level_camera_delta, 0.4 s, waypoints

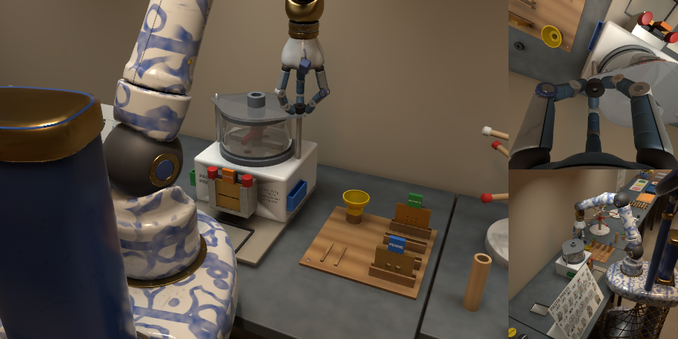R 93 397 993, 0 100 0, -85 0 53, 21, tips 0 -17 144, 19 10 145, -14 9 145. Base. Camera 654, -1 48 88, 100 2 0

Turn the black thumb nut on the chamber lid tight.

R499499497500389500486t500521488i467481476m533488476 B500500500
